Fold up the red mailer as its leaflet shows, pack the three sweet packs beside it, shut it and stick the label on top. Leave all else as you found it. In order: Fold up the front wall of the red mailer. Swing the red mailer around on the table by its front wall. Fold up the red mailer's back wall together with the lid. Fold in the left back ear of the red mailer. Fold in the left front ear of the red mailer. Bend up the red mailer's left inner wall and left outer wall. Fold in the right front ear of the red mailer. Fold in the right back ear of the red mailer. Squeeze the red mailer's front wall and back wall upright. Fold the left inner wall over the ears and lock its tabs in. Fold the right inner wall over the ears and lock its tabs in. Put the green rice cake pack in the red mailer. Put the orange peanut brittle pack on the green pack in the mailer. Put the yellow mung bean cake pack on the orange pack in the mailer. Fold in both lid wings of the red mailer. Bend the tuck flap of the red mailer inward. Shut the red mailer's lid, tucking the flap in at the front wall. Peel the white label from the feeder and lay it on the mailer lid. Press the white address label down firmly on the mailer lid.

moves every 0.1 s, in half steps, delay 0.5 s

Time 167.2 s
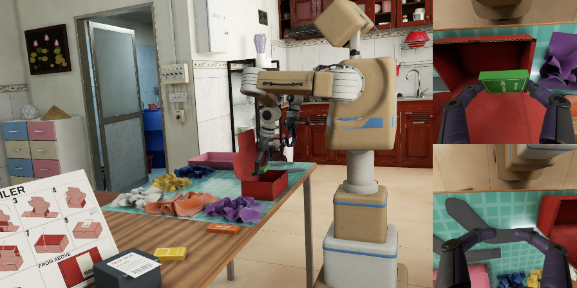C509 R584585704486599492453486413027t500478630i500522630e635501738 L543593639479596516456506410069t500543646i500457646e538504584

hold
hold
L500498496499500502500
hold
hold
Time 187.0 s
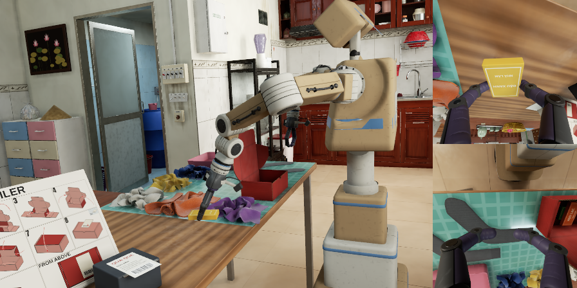C509 R583585703486599492453486413027t500478630i500522630e635502738 L487602541459591508483501401049t500532646i500467646e542511496

L574486608500510496500
L570484607500510496500
L569486609501510496500
L567488614501510498500e495472646
L560490616501510498500e509468643
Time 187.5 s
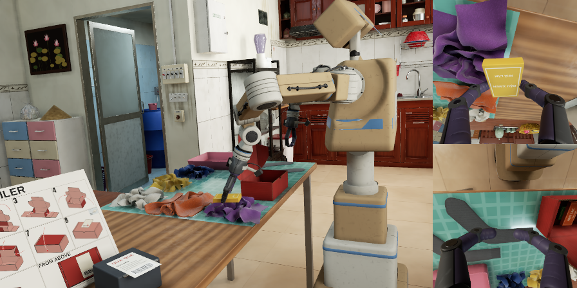C509 R583585703486599492453486413027t500478630i500522630e635502738 L507598570461591512475502403049t500532646i500467646e530508517

L553490617501510498500
L553492617501510496500e530494617
L552492615501510496500e541486610
L551490617501510498500e549488605
L551492612503510499500e551498591
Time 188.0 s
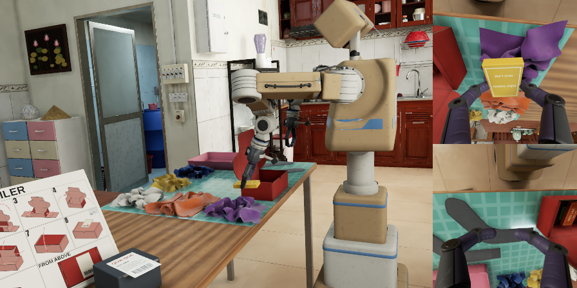C509 R583585703486599492453486413027t500478630i500522630e635501738 L525595599465592516466503406049t500532646i500467646e526503554

L542492591503508499500
L533494571503506499500
L518494537503504499500
L507496509
hold
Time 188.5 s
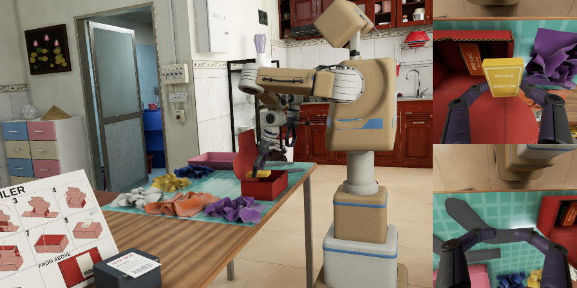C509 R584586704486599492453486413027t500478630i500522630e635501738 L539594631468593518458503409049t500532646i500467646e538500583

hold
L501520498
L502542501
L503554499
L501554496
